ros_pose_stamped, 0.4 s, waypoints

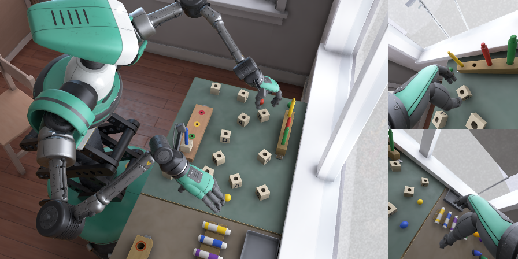R 562 -267 175, 0 0 -100, 100 0 0, 96, tips 15 -12 123, 21 106 124, 4 106 125, -13 107 122, -28 104 102. L 667 230 81, -1 -1 -100, -80 -59 1, 46, tips 15 -16 125, 24 -77 125, 7 -78 125, -10 -41 66, -22 -39 60. Base. Camera 708 -805 1157, -19 60 -78, 95 31 1
right_pose: {position: {x: 0.5620, y: -0.2669, z: 0.1749}, orientation: {x: 0.706, y: 0.708, z: -0.002, w: 0.001}}
right_gripper: {position: 0.0960}
right_thumb: {thumb_x: 0.0150, thumb_y: -0.0120, thumb_z: 0.1231}
right_index: {index_x: 0.0211, index_y: 0.1057, index_z: 0.1242}
right_middle: {middle_x: 0.0040, middle_y: 0.1063, middle_z: 0.1253}
right_ring: {ring_x: -0.0125, ring_y: 0.1067, ring_z: 0.1216}
right_little: {little_x: -0.0281, little_y: 0.1044, little_z: 0.1022}
left_pose: {position: {x: 0.6667, y: 0.2295, z: 0.0808}, orientation: {x: 0.893, y: -0.451, z: -0.001, w: 0.005}}
left_gripper: {position: 0.0458}
left_thumb: {thumb_x: 0.0152, thumb_y: -0.0165, thumb_z: 0.1246}
left_index: {index_x: 0.0236, index_y: -0.0771, index_z: 0.1251}
left_middle: {middle_x: 0.0066, middle_y: -0.0775, middle_z: 0.1254}
left_ring: {ring_x: -0.0097, ring_y: -0.0405, ring_z: 0.0663}
left_little: {little_x: -0.0215, little_y: -0.0392, little_z: 0.0598}
base: {forward: 0.0000, left: 0.0000, turn_left: 0.000}

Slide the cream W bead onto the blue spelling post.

right_pose: {position: {x: 0.5617, y: -0.2669, z: 0.1752}, orientation: {x: 0.706, y: 0.708, z: -0.002, w: 0.001}}
left_pose: {position: {x: 0.6661, y: 0.2296, z: 0.0338}, orientation: {x: 0.904, y: -0.427, z: -0.001, w: -0.001}}
left_gripper: {position: 0.0460}
left_thumb: {thumb_x: 0.0153, thumb_y: -0.0163, thumb_z: 0.1246}
left_index: {index_x: 0.0236, index_y: -0.0772, index_z: 0.1251}
left_ring: {ring_x: -0.0097, ring_y: -0.0406, ring_z: 0.0664}
left_little: {little_x: -0.0213, little_y: -0.0392, little_z: 0.0599}
